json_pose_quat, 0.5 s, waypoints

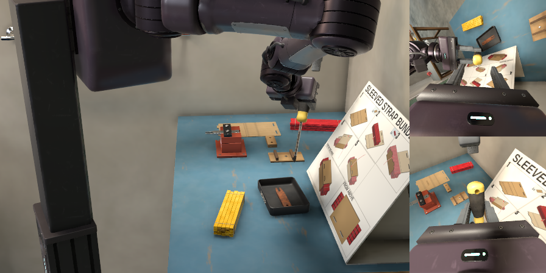R 497 -48 236, 65 41 -64, 59 -80 9, 33. L 547 -2 327, -43 -40 -81, 69 44 -58, 62. Base. Camera -248 -1104 707, 37 84 -40, 91 -42 -2
{"right": {"position": [0.497, -0.048, 0.236], "rotation": [0.093, -0.854, -0.299, -0.415], "gripper": 0.033}, "left": {"position": [0.547, -0.002, 0.327], "rotation": [0.100, -0.441, -0.843, 0.292], "gripper": 0.062}, "base": [0.000, 0.000, 0.000]}

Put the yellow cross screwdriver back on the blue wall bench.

{"right": {"position": [0.472, -0.074, 0.223], "rotation": [0.081, -0.890, -0.246, -0.376], "gripper": 0.001}, "left": {"position": [0.548, -0.002, 0.327]}}
